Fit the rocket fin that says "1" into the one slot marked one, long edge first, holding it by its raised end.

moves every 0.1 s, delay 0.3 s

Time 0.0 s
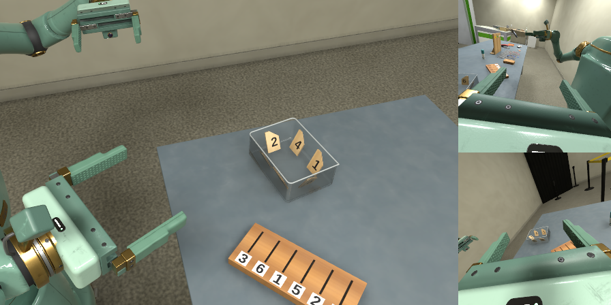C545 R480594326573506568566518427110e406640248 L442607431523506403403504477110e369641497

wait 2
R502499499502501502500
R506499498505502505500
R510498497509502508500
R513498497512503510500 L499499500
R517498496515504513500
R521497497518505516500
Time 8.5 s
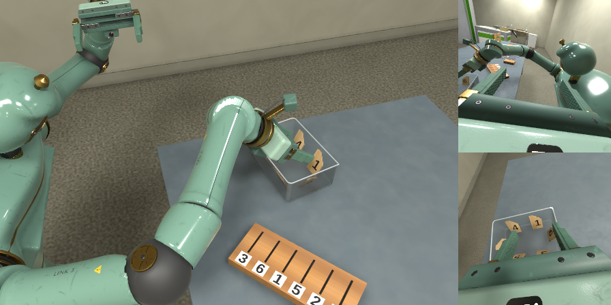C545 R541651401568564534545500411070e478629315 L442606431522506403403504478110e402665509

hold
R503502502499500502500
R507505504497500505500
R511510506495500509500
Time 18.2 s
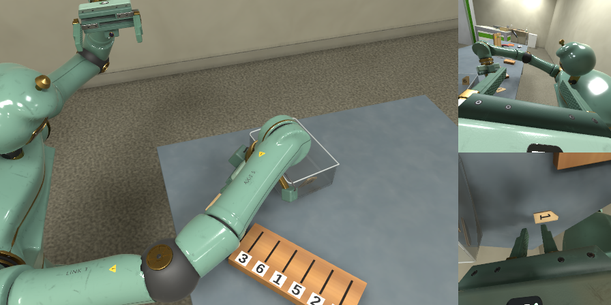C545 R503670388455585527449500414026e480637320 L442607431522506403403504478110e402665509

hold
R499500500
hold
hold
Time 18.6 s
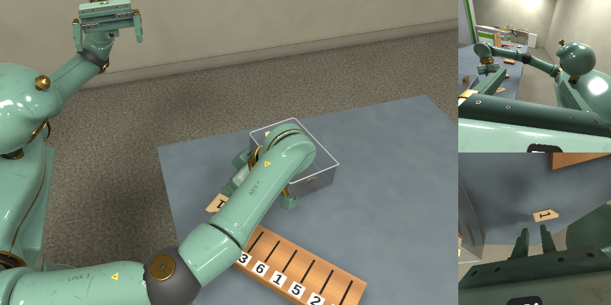C545 R503669388452582531445500417023e481640318 L442606431522506403403504478110e402665509

hold
R499498500499497497500
R499497500497493494500
R499496500495489492500
R499497499494487490500
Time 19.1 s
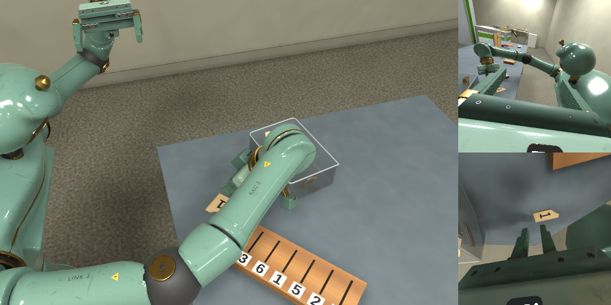C545 R503669388452582531445500416023e481640318 L442607431522506403403504478110e402665509

R498497499495486488500
R498496498495486487503
R499496498496486487500
R498497499496486487505
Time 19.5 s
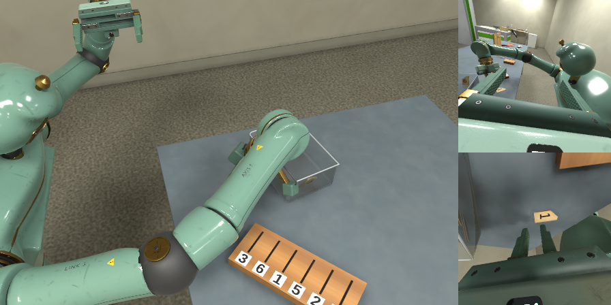C545 R503668388458589520457500410023e480635323 L442607431522506403403504478110e402665509

R498497498497486487500
R497497498498486487505
R497498498498486487500
R498498498499486486504
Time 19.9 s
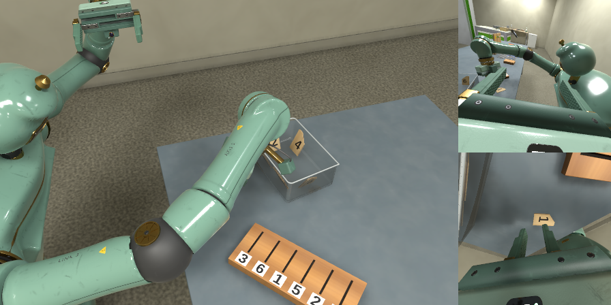C545 R502667387473596507477500403031e478629324 L442607431522506403403504478110e402665509

R498498498500486486500
R497498498501486487505
R496498498501486487500
R497499498502486487505
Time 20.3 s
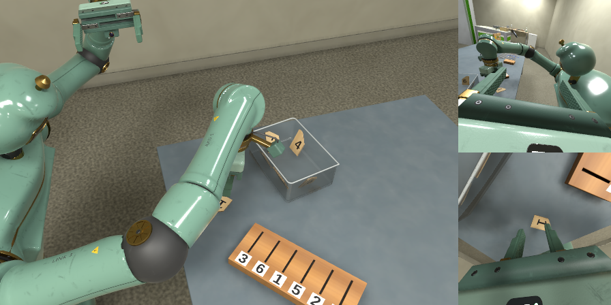C545 R501667387492600500498500400040e476625321 L442607431522506403403504478110e402665509

R497499498503486487500
R497499497503486488500
R497499497504486488500
R497500498505486488500
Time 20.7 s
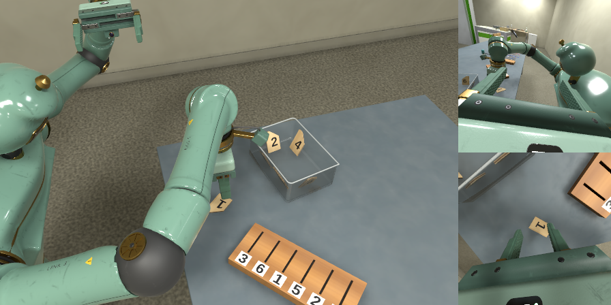C545 R500666386512599502519500402050e476623315 L442607431522506403403504478110e402665509

R497501498505486488500
R497501498506486488500
R497500498507486488500
R498501498507486489500
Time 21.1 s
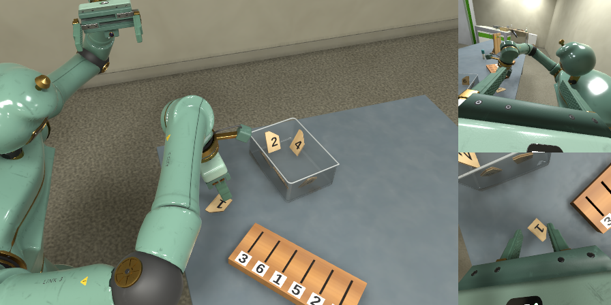C545 R499667385530594514542500409050e476625305 L442606431522506403403504478110e402665509

R498501498508486490500
R498502498509486490500
R498502498509486490500
R498502499509486490500
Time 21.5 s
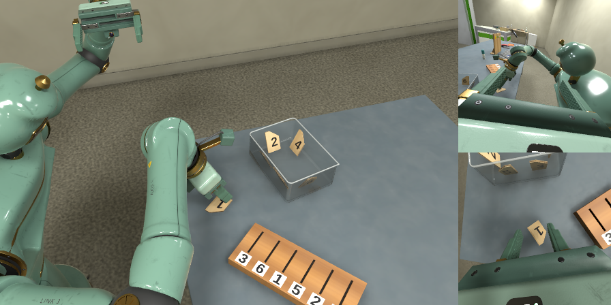C545 R498667384540587528558500418050e476629297 L442606431522506403403504478110e402665509

R498502500510486491500
R499502499510487492500
R499502499508490494500
R499501500506493496500
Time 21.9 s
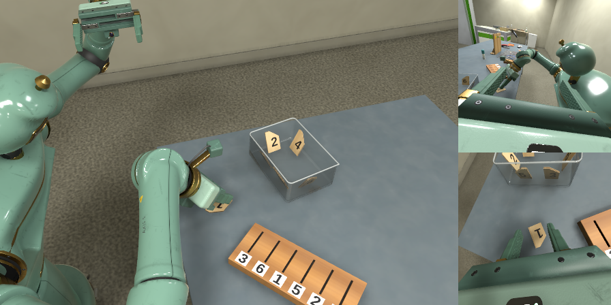C545 R498668384545576548573500432050e474637286 L442606431522506403403504478110e402665509

R499500500503496498500
hold
hold
R500500500
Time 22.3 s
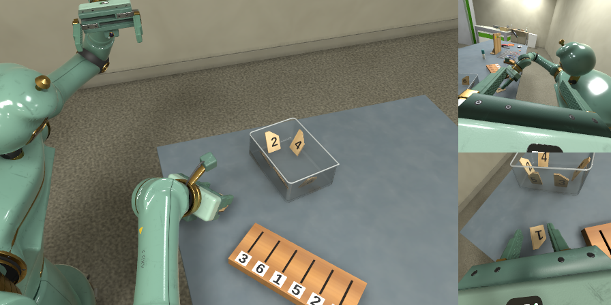C545 R498669383543565563583500444050e472645278 L442606431522506403403504478110e402665509

hold
hold
R500505499
R500511498
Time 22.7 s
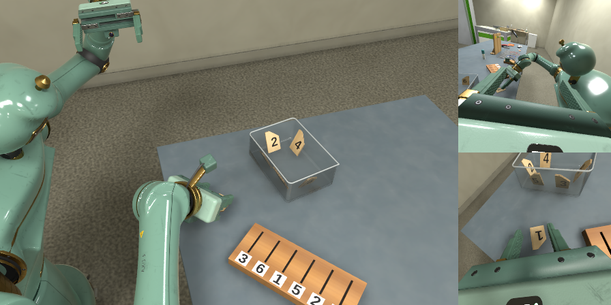C545 R498669383542565564584500445050e472646277 L442607431522506403403504478110e402665509

R500513499
R500511500
R499508500
R499506499
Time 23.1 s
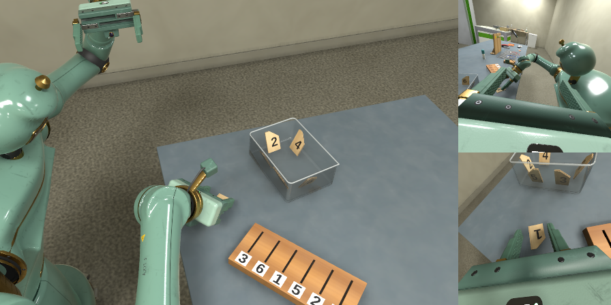C545 R498672383542565564583500445050e472648277 L442607431522506403403504478110e402665509

R499505499
R499505500
hold
R499503500
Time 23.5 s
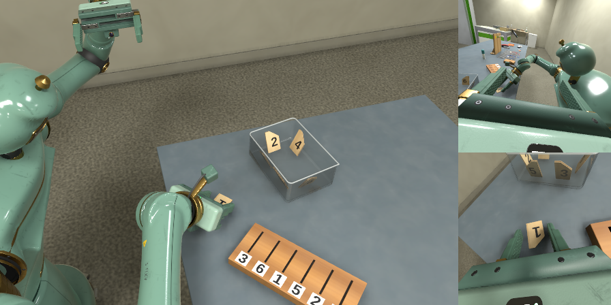C545 R498676383542565564583500445050e472650276 L442606431522506403403504478110e402665509

L500500500
R500503500500500501478
hold
R499503501
hold
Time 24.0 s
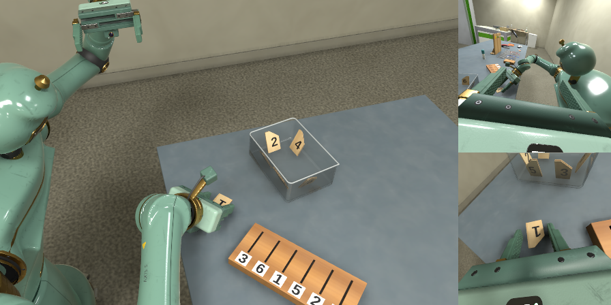C545 R498676383543564564583499445050e471651276 L442607431522506403403504478110e402665509

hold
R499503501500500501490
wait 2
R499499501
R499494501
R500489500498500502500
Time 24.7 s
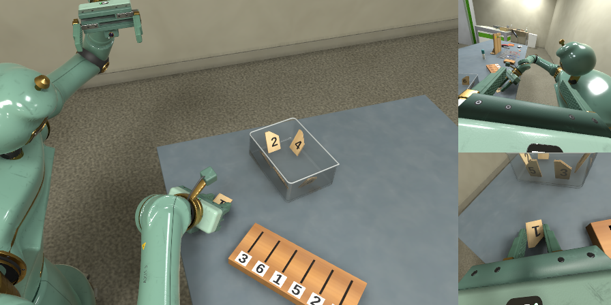C545 R498676383543564564583499445034e471651276 L442607431522506403403504478110e402665509

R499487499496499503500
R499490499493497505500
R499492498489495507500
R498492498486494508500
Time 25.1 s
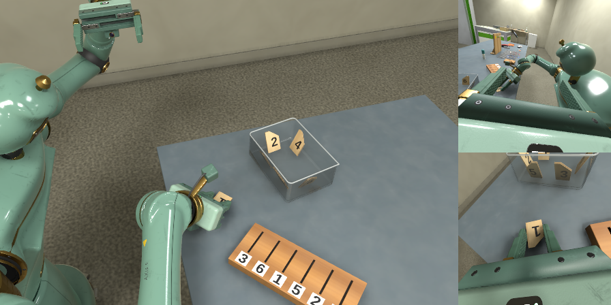C545 R498674383542565563583500445034e472649277 L442607431522506403403504478110e402665509

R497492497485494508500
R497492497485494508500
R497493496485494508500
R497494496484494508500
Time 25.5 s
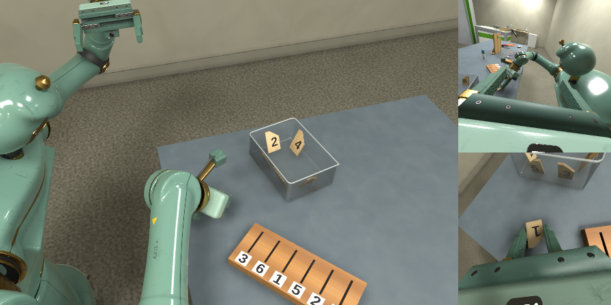C545 R498671382531577555587500450035e473642281 L442607431522506403403504478110e402665509

R497494495484494507500
R496495495484494507500
R496495494484495507500
R496496494483494506500
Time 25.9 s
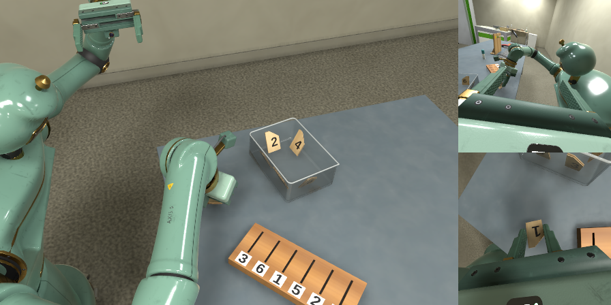C545 R497668381517591538591500458034e475633290 L442607431522506403403504478110e402665509

R496497494483494505500
R496498494483494505500
R496499494483494505500
R495499494483494505500
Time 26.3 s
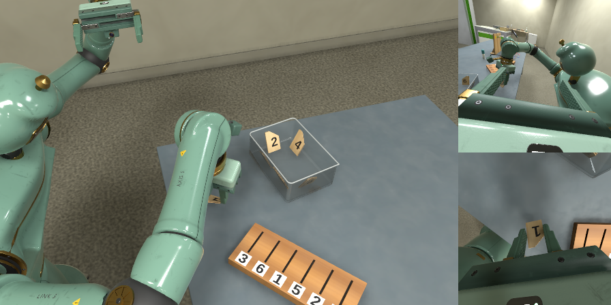C545 R495666378505599516594501466034e475624300 L442607431522506403403504478110e402665509

R495500494483494504500
R496501495483494504500
R496501495483494503500
R496502495483494503500
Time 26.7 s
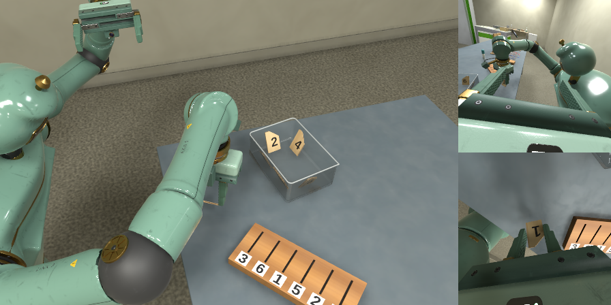C545 R494666376497600491597501475034e473616312 L442607431522506403403504478110e402665509

R496502495483494503500
R497503495483494503500
R497504496483494502500
R498504497485495501500
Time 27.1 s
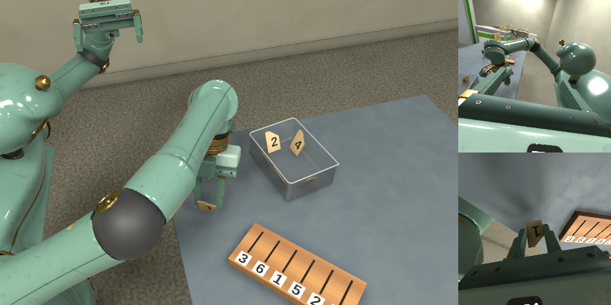C545 R492667374494594466599500483034e469612325 L442607431522506403403504478110e402665509

R498503498487496500500
R499504498491497500500
R499504499494498500500
R499503499
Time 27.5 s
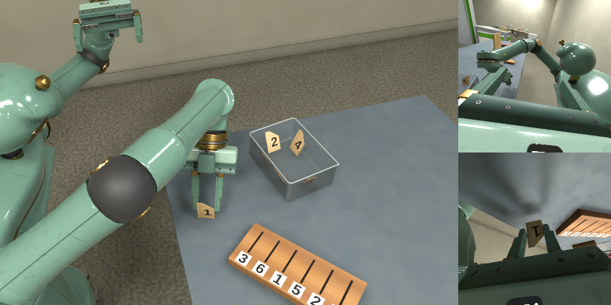C545 R491669372494583444600501491034e465610338 L442607431522506403403504478110e402665509

hold
hold
hold
R499502500
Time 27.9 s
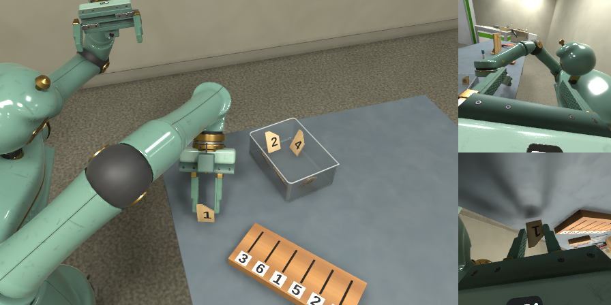C545 R491670372496577436600500494034e463611343 L442607431522506403403504478110e402665509

R499504500501500500500
R500504499
R500503499
hold
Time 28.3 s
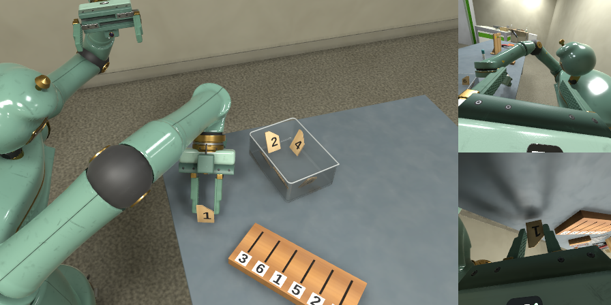C545 R491671372496577436600500494034e463611343 L442607431522506403403504478110e402665509

hold
hold
R499501500
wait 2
R500502500
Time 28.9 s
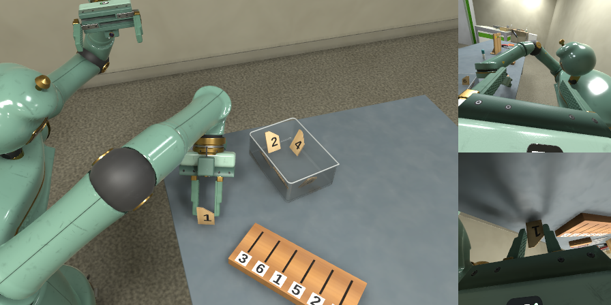C545 R491672372496578437600500494034e464612342 L442607431522506403403504478110e402665509

hold
hold
R500501500
R500500500
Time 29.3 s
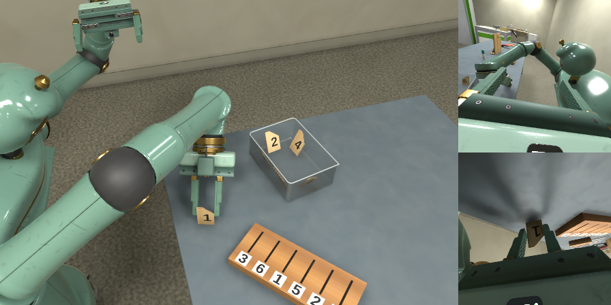C545 R491672372496577437600500494034e464612343 L442606431522506403403504478110e402665509

hold
R499500499501500500528
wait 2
R500499500
hold
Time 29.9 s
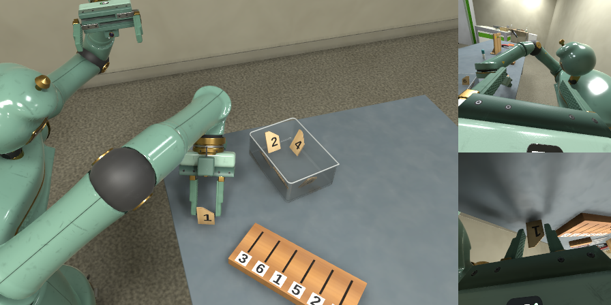C545 R491673372496578437600500494055e464612343 L442607431522506403403504478110e402665509

hold
hold
hold
hold
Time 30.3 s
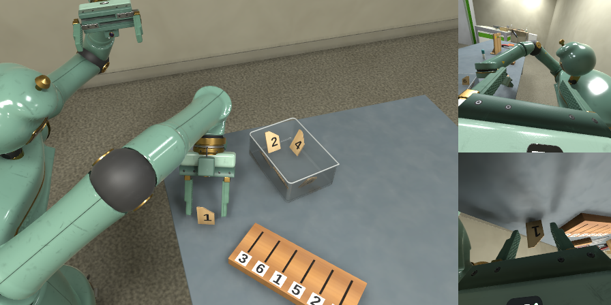C545 R491673372496578437600500494062e464612342 L442607431522506403403504478110e402665509

hold
hold
R499499500500504500500
R499498500500509500500
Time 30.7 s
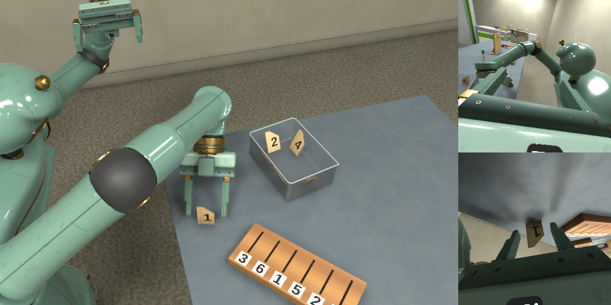C545 R491673372496578437600500494062e464612342 L442607431522506403403504478110e402665509

R500498499500514500500
R500498499501517500500
R499499499501519500500
R500498499501520500500
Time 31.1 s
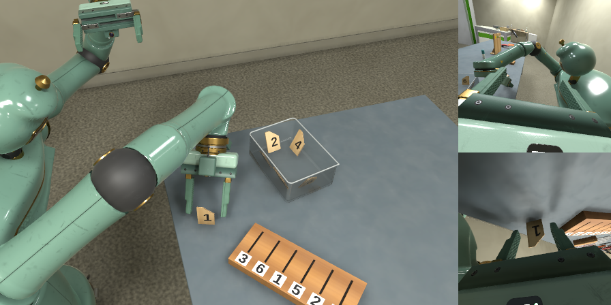C545 R491672372490578438599500485062e464612343 L442607431522506403403504478110e402665509

R500498499500519499500
R500498499500519499500
R500498499501519499500
R500498499501519500500
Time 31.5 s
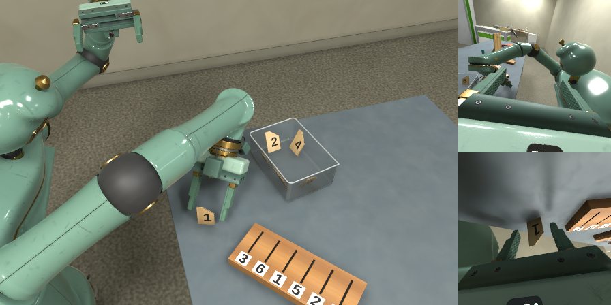C545 R491672371474579444591501458062e466615343 L442607431522506403403504478110e402665509

R499498499501519500500
R499498499500520499500
R499498499500520499500
R500498499500519499500
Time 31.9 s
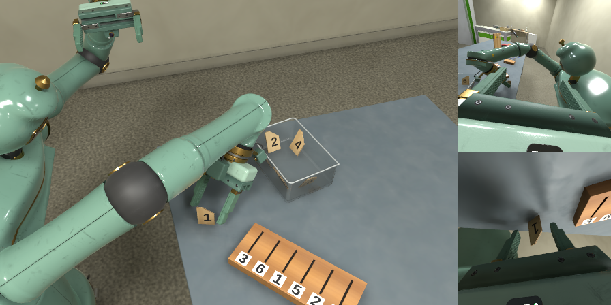C545 R491671371460579454575501434062e468617341 L442607431522506403403504478110e402665509

R500498499501519499500
R500497499501519499495
R500497499500519499500
R499498499500519500487
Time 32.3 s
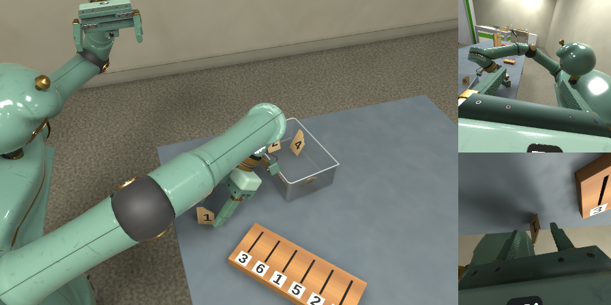C545 R491670371450580468553500415062e471619335 L442607431522506403403504478110e402665509

R499498499501519499500
R500498499500520499489
R500498500500519499500
R500498500500518499495
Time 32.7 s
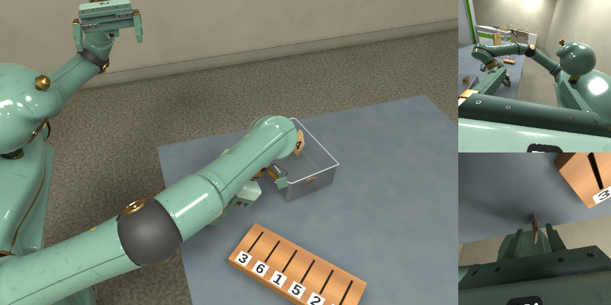C545 R492670371443581484527500404044e474622327 L442607431522506403403504478110e402665509

R499498499500515499500
R499498499500511500500
R499499500500506500500
hold
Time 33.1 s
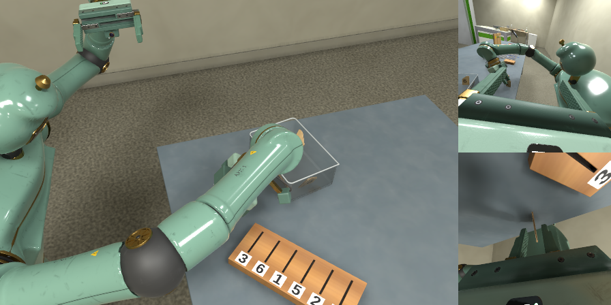C545 R492669370443582501498500400028e477625314 L442607431522506403403504478110e402665509

hold
hold
R500499499500500500472
hold
R499499500
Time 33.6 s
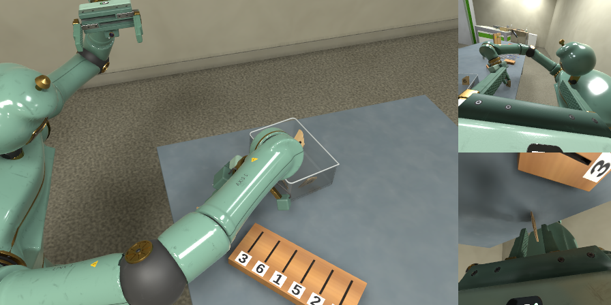C545 R492669370443582504493500400028e477626312 L442607431522506403403504478110e402665509

hold
R499495500500499499500
R501488499500498497500
R502482498500495493500
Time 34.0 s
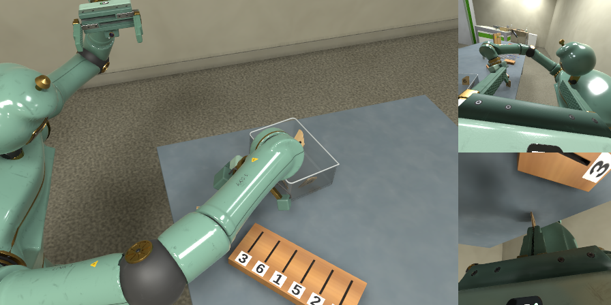C545 R492669370443582504493500400002e477626312 L442607431522506403403504478110e402665509

R504481496500492488500
R506482495500490485500
R508483494500490484500
R510484492501490484500
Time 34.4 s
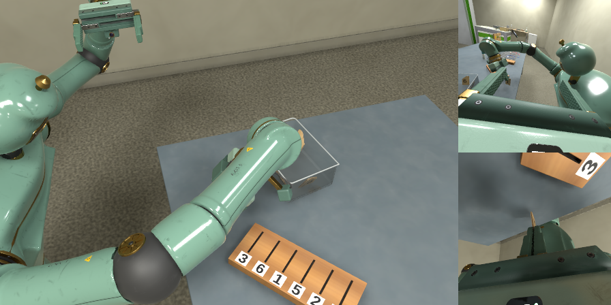C545 R492664370449586501498500400002e476622313 L442607431522506403403504478110e402665509

R511486491502489484500
R513488490503489484500
R514489489503489484500
R515491488504490484500
